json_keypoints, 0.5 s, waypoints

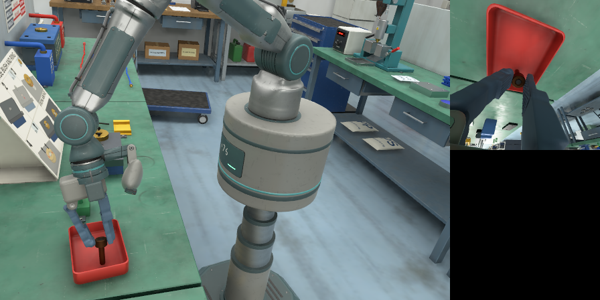R 571 209 61, -12 32 -94, -99 1 13, 23. Camera 677 834 620, -45 -76 -47, -88 45 12
{"arm": {"points": [585.7, 170.7, 173.4, 592.2, 209.1, 57.8, 549.5, 209.6, 63.6]}}

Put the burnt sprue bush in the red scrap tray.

{"arm": {"points": [585.3, 162.1, 156.0, 579.3, 176.8, 36.6, 559.6, 177.7, 39.4]}}
